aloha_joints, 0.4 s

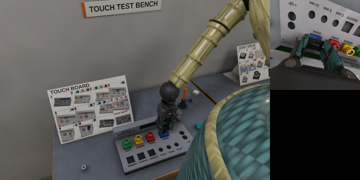R joints 122 30 32 134 -96 -43 101, 503 -143 103, 0 -1 -100, 16 99 -1, 47. Torso joints 742. Base. Camera 48 269 799, 70 -37 -61, -48 -88 -1
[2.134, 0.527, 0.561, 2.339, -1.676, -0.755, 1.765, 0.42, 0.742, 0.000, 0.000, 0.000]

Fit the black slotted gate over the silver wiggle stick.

[2.112, 0.526, 0.560, 2.330, -1.698, -0.754, 1.775, 0.33, 0.741, 0.000, 0.000, 0.000]
